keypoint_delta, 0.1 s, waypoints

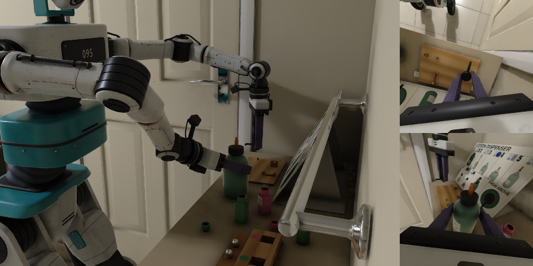R 103 410 1081, 72 42 56, 62 0 -79, 73. L 200 427 1341, 0 100 0, -3 0 100, 29. Base. Camera 503, 0 28 96, 100 1 0

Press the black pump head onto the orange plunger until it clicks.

R500501500506501491494501507 L487469461498501472497501529 B500500500
